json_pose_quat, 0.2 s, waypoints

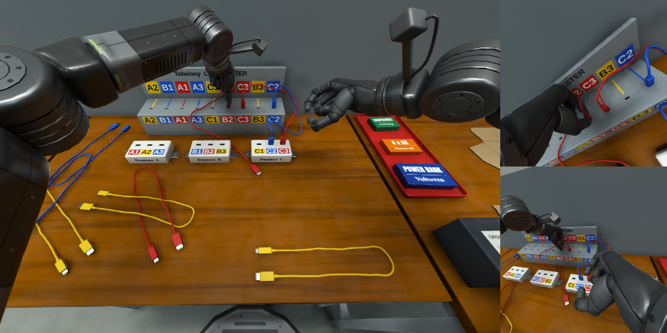R 534 -118 190, 4 70 -71, 100 -5 0, 15, tips 17 26 106, 17 68 107, 6 43 74, -10 40 66, -21 39 60. L 738 65 118, 0 0 -100, -100 -2 0, 0, tips 15 -37 125, 17 -56 126, 6 -44 68, -10 -40 61, -21 -40 55. Base. Head 0 36. Camera 201 -1 424, 65 0 -76, 0 -100 0
{"right": {"position": [0.534, -0.118, 0.190], "rotation": [0.262, -0.670, -0.636, -0.278], "gripper": 0.015, "thumb": [0.017, 0.026, 0.106], "index": [0.017, 0.068, 0.107], "middle": [0.006, 0.043, 0.074], "ring": [-0.010, 0.040, 0.066], "little": [-0.021, 0.039, 0.060]}, "left": {"position": [0.738, 0.065, 0.118], "rotation": [0.001, 0.713, -0.702, -0.002], "gripper": 0.000, "thumb": [0.015, -0.037, 0.125], "index": [0.017, -0.056, 0.126], "middle": [0.006, -0.044, 0.068], "ring": [-0.010, -0.040, 0.061], "little": [-0.021, -0.040, 0.055]}, "base": [0.000, 0.000, 0.000], "head": [0.000, 0.627]}

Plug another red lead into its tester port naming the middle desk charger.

{"right": {"position": [0.535, -0.118, 0.190], "thumb": [0.017, 0.025, 0.106], "middle": [0.006, 0.043, 0.075], "little": [-0.021, 0.039, 0.059]}, "left": {"position": [0.739, 0.065, 0.117], "gripper": 0.001, "thumb": [0.016, -0.050, 0.121], "index": [0.018, -0.043, 0.121], "middle": [0.006, -0.044, 0.066], "ring": [-0.010, -0.040, 0.059], "little": [-0.021, -0.040, 0.053]}, "head": [-0.003, 0.627]}
